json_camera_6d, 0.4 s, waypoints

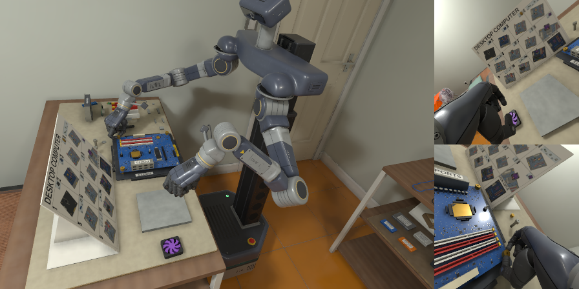R -458 -32 1238, -14 80 58, -52 44 -73, 2, tips 17 35 106, 18 61 109, 6 43 68, -10 40 60, -21 40 54. L -112 148 827, -14 80 58, 93 -10 36, 10, tips 18 -29 107, 17 -64 108, 6 -44 74, -10 -40 66, -22 -39 59. Base. Camera 797, 14 -80 -58
{"right": {"position": [-0.458, -0.032, 1.238], "rotation": [0.840, 0.406, -0.360, -0.525, 0.440, -0.729], "gripper": 0.002, "thumb": [0.017, 0.035, 0.106], "index": [0.018, 0.061, 0.109], "middle": [0.006, 0.043, 0.068], "ring": [-0.010, 0.040, 0.060], "little": [-0.021, 0.040, 0.054]}, "left": {"position": [-0.112, 0.148, 0.827], "rotation": [-0.351, -0.588, 0.729, 0.926, -0.102, 0.363], "gripper": 0.010, "thumb": [0.018, -0.029, 0.107], "index": [0.017, -0.064, 0.108], "middle": [0.006, -0.044, 0.074], "ring": [-0.010, -0.040, 0.066], "little": [-0.022, -0.039, 0.059]}, "base": [0.000, 0.000, 0.000]}

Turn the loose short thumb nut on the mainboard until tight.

{"right": {"position": [-0.457, -0.032, 1.239], "rotation": [0.518, 0.560, -0.647, -0.844, 0.212, -0.492], "gripper": 0.000, "thumb": [0.022, 0.061, 0.086], "index": [0.025, 0.032, 0.086], "middle": [0.006, 0.044, 0.064], "ring": [-0.010, 0.041, 0.057], "little": [-0.021, 0.041, 0.051]}, "left": {"position": [-0.112, 0.148, 0.827], "rotation": [-0.351, -0.588, 0.729, 0.926, -0.103, 0.363], "gripper": 0.010, "thumb": [0.018, -0.029, 0.107], "index": [0.017, -0.064, 0.108], "middle": [0.006, -0.044, 0.074], "ring": [-0.010, -0.040, 0.066], "little": [-0.021, -0.039, 0.059]}, "base": [0.000, 0.000, 0.000]}
